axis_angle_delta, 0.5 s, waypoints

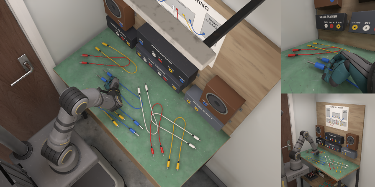R 457 173 15, -13 67 -73, 98 19 0, 0, tips 15 31 90, 16 44 91, 5 37 57. Base. Camera 93 -473 1593, 26 28 -92, 73 -68 0

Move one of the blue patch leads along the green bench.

position: 0.1 -0.7 2.4; rotation: 0.20 -0.01 -0.98 0.5; thumb: 0.0 0.7 -0.4; index: 0.2 -0.8 -0.5; middle: 0.0 0.1 -0.4
base: 0.0 0.0 0.0
